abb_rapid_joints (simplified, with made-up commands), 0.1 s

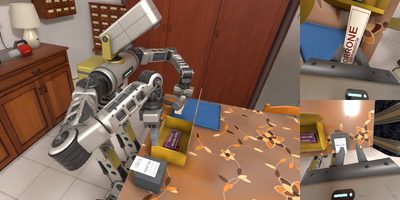R joints 87 67 -59 129 93 -114 49, 349 -286 296, 19 -14 -97, 16 -97 17, 34. L joints 75 61 -82 122 80 -89 -30, 364 231 125, 0 1 -100, -100 2 0, 39. Torso joints 408. Base. Camera 464 -735 751, -25 80 -54, 94 33 4
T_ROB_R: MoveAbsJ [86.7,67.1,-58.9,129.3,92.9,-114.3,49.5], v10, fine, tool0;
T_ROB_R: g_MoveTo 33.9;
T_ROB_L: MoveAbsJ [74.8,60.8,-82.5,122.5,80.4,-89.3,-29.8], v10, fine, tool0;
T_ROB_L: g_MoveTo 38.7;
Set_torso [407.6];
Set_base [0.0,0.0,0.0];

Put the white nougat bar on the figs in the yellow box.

T_ROB_L: MoveAbsJ [74.6,50.2,-82.6,121.0,79.3,-91.3,-21.0], v500, fine, tool0;
T_ROB_L: g_MoveTo 34.0;
